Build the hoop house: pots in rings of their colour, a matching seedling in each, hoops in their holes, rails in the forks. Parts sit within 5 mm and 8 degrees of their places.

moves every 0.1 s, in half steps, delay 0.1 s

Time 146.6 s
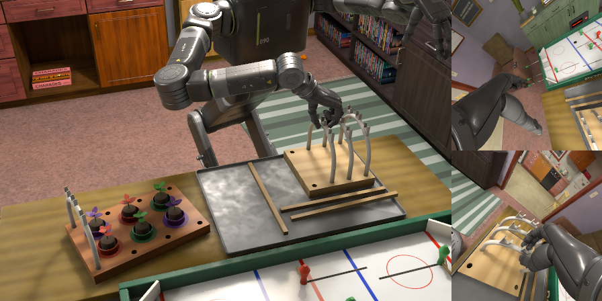C536 R564700562506600501596494527016t515531624i523562626m506562625r490540566l478539560e463666558 L618638551500600500450500587096t515512623i521394624m504394625r487393622l472396602e626639629

Rt500503500i500495500m500496500
Rt500503500i500494500m500495500
R500498502t500499500i500499499m500495500
Ri500500499m500495500
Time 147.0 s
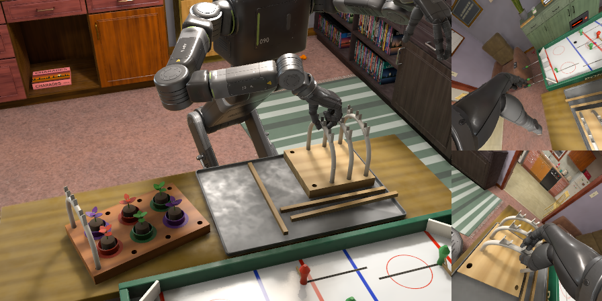C536 R564700562506600501596494527010t515532625i524557626m506558625r490540566l478539560e463666558 L618638551500600500450500587096t515512623i521394624m504394625r487393622l472396602e626639629

Rt500505499i500497499m500500499
Rt501512497i499494499m500499498r500500498l500500498
Rt501515496i499492498m500498498r500500497l501500497
Rt501513496m500496498
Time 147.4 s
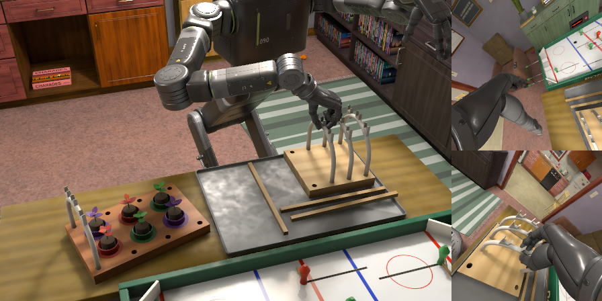C536 R564700562506600501596494527009t515533624i524557626m506557625r490540565l478539559e463666558 L618638551500600500450500587096t515512623i521394624m504394625r487393622l472396602e626639629

Rm499495498r500500497l501501497
R500500504r500500497
Rl501500498
Rr500500497l500500498
hold
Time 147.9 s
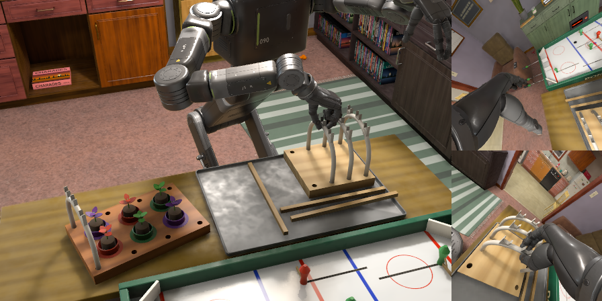C536 R564700562506600501596494527008t515534624i524556626m506557625r490540561l479540555e463666558 L618638551500600500450500587096t515512623i521394624m504394625r487393622l472396602e626639629

Ri498492497r500501497l500500498
hold
R500490502r499501498l500501498
R500474502e500484498
R498452502e502474496
